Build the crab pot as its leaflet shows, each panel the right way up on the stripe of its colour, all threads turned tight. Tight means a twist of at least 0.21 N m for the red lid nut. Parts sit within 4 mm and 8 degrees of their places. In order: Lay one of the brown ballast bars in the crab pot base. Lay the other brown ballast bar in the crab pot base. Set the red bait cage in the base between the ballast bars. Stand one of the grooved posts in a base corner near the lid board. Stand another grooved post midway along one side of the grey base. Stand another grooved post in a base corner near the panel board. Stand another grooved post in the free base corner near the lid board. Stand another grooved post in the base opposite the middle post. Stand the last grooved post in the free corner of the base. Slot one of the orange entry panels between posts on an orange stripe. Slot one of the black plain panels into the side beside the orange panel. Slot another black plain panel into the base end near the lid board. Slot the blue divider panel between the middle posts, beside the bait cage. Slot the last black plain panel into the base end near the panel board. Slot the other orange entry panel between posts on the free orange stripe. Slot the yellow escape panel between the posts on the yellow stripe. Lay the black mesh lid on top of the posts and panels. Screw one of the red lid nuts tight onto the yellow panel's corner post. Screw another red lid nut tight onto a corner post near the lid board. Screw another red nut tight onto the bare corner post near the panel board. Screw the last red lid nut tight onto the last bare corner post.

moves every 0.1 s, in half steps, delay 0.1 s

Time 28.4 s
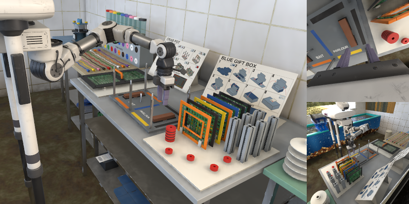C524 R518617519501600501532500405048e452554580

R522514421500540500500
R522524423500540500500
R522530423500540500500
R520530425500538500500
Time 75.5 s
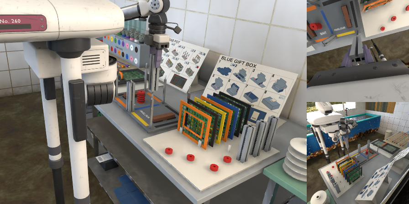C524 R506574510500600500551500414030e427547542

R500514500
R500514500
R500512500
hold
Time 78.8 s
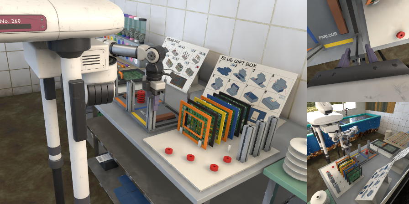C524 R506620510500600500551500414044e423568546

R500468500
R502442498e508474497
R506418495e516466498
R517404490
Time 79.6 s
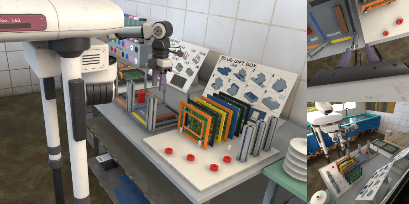C524 R514592505500600500551500414044e438550546

R595490450e616458498
R597508447500498500503e625486503
R597520447e635520506
R597526447e628522496
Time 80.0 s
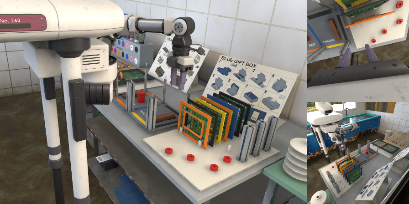C524 R534590494500600500552501415044e465546546

R597526447500498500500e617506482
R595524448
R595526448500498498500e609518470
R597526449e609538470
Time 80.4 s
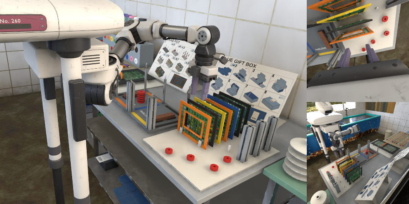C524 R554595483499600501553501415047e489547541

R597528449e604532461
R595526450500498498500e593516452
R595526448e589512444
R595526450e582514441
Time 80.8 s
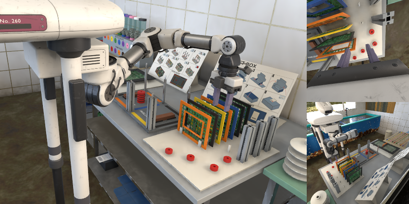C524 R574600472500600500554500416047e509552531

R591526452e576518440
R578522460500498498500
R557516470
R535510484
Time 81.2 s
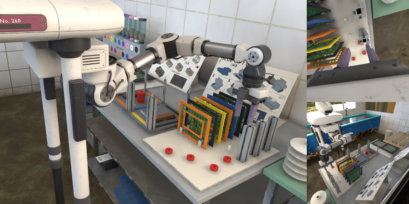C524 R591605462500600500555500416047e523555519

hold
R502502500
hold
hold
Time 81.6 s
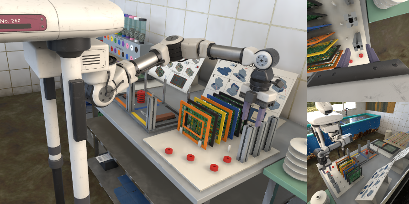C524 R594605461500600500555500416047e524556518

R502514500
R502528498502498502500
R500538498
R500540500500500500500
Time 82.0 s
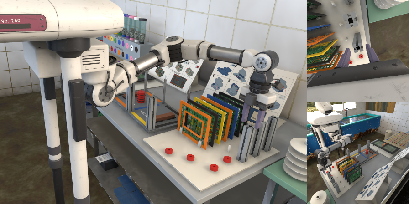C524 R594609461500600501555501417047e525557518

R500542502
R500542500
R500536500
R500530500
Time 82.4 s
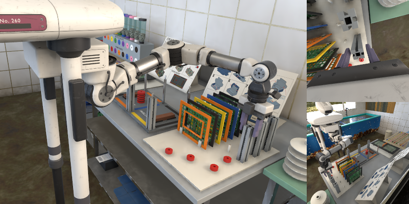C524 R594618461500600500555500417047e525561519

hold
R500506500
hold
R500500500500500500460
R500500500500500500460
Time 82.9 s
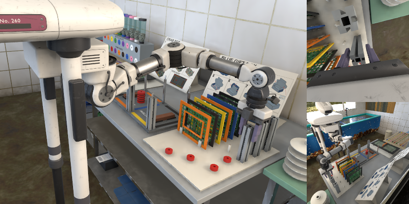C524 R594621461500600500555500417047e525562519

R500500500500500500460
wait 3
R500498500500500500460
R500498500500500500470
hold
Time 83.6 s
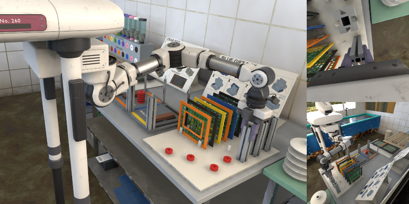C524 R594621461500600500555500417030e525562519

hold
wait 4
R500480498
R500454498
R500422500
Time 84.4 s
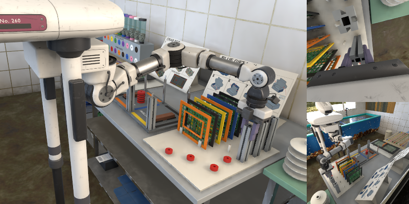C524 R594618461500600500555500417030e525560519

R500402502
R498390504
R493388509
R486392522
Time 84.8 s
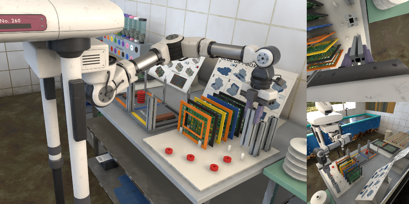C524 R594598461500600500555500417030e523550516

R478398539
R466414558
R454432573
R447454586e439490553
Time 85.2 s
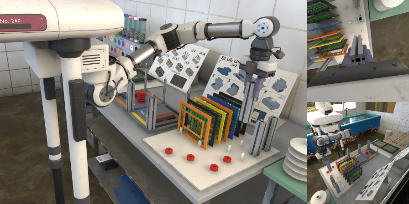C524 R587576473500600500555500417030e514542521

R443472593500502500500
R442488597
R442496597
R440498597
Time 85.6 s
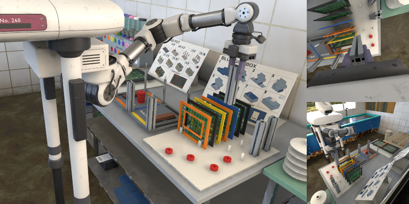C524 R576573490501600500555500416030e499542533

R440500597
R440500597
R442500597500502502500
R442498597
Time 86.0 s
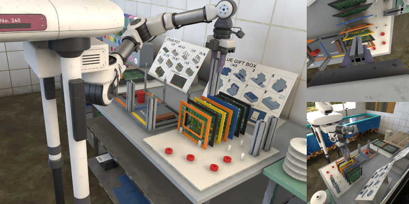C524 R564573511500600500554500416030e482545542

R440500597e431522528
R440500597e425508518
R440500597e422492508
R440498597500502500500e428494506
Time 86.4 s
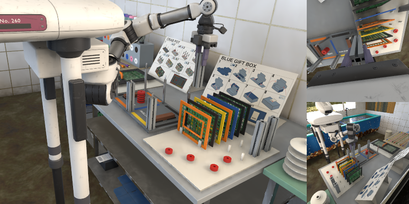C524 R552573531500600500554500416030e467547546

R440498595e439510509
R442500597e444510506
R442500597e443490496
R440498597e447488494
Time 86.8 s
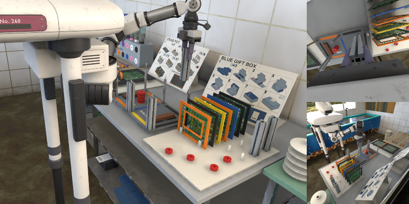C524 R539573552500600500553500415030e454547547

R440498597e457500496
R440500597
R440500597500502500500
R440500595
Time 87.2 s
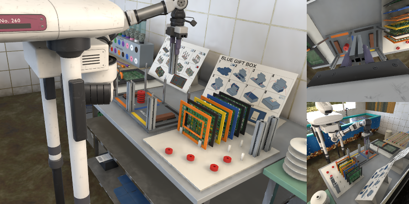C524 R527572572500600500553500415030e447548547

R442500597
R442500597502500502500
R440500597
R440500597
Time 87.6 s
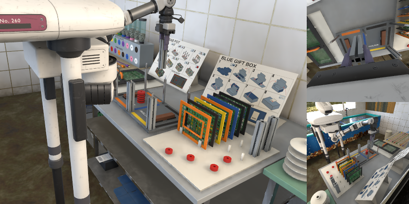C524 R513572596500600500552500415030e446549547

R442498595502502500500
R445498592
R449498586
R459500569
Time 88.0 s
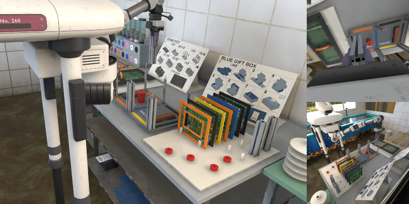C524 R502572613500600500551500414030e453549548

R473498547
R488498523
hold
hold
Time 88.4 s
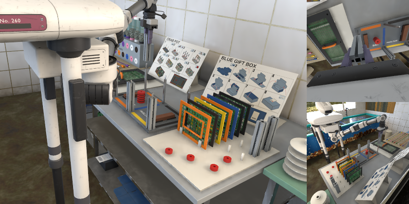C524 R497572622500600500551500414030e458549548

hold
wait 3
R502498500
hold
hold
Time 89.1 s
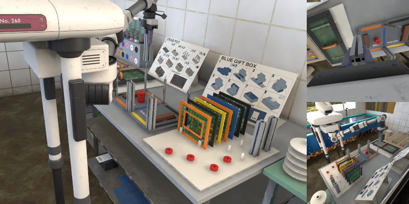C524 R498572621500600501551500414030e459549548

hold
R498510500
R498520498
R498522500
R500516500
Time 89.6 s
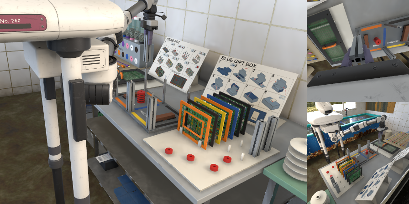C524 R497575621500600501551501414030e456550548

R500514500
R500512500
R500508500
hold
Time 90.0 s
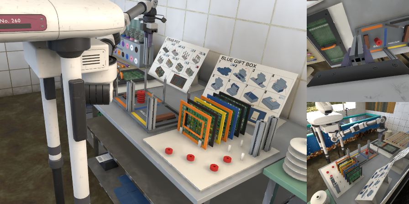C524 R497578621500600501551500414030e454552549

hold
hold
R500514500
R500532500
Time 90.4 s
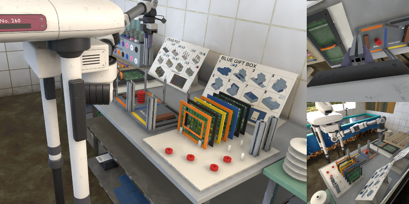C524 R497579621500600501551501414030e453552549

R498548500
R500556500
R500572500
R500588500
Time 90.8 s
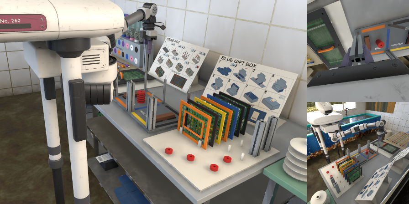C524 R497591621500600501551501414030e447559550

R498594500
R500594498
R500584498
R500572500
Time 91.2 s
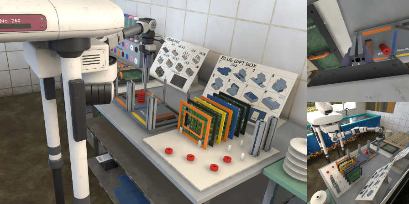C524 R497610621500600501551501414030e441568552

R500550500
R500532500
R500518500
R500512500
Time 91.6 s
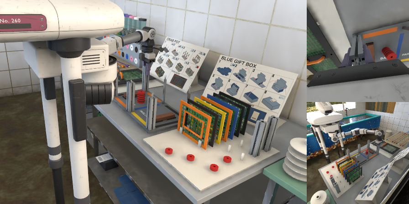C524 R497619621500600500551500414030e440573552

R500506500
hold
hold
R500502500500500500514
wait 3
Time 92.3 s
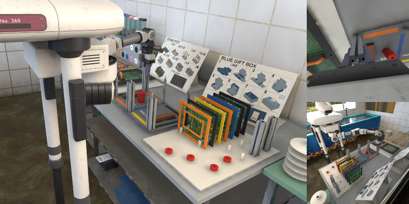C524 R497619621500600501551500414035e440573552

R500502500
hold
R500488500
R500468500
R502440500
